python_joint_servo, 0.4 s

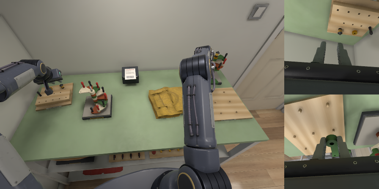R joints 5 57 -54 54 4 63 74, 539 -571 126, -12 -38 -92, 96 -29 0, 25. L joints 2 42 -2 70 -27 34 12, 703 286 200, 57 4 -82, -7 100 0, 25. Torso joints 497. Base. Head -15 49. Camera 49 -21 727, 63 -17 -76, -27 -96 0
right.servo_j([0.082, 0.998, -0.937, 0.940, 0.072, 1.092, 1.290])
right.gripper.move(0.025)
left.servo_j([0.040, 0.729, -0.040, 1.220, -0.473, 0.592, 0.210])
left.gripper.move(0.025)
torso.move(0.497)
base.move(0.000, 0.000, 0.000)
head.move(-0.269, 0.859)

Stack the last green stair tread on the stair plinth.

right.servo_j([-0.172, 0.756, -0.881, 1.179, -0.039, 1.040, 0.998])
right.gripper.move(0.015)
left.servo_j([0.230, 0.918, 0.022, 0.862, -0.396, 0.686, 0.040])
